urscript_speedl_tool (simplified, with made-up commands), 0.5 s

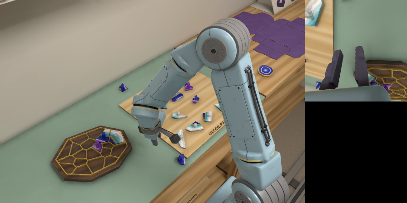R 7 795 646, 16 98 11, -36 16 -92, 24. Base. Camera 884, 0 68 73, 100 0 0

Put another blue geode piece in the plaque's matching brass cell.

speedl(in_tool([0.135, 0.011, 0.065, 0.16, 0.06, 0.95]), a=5)
rq_move(170)
set_base([0.000, 0.000, 0.000])
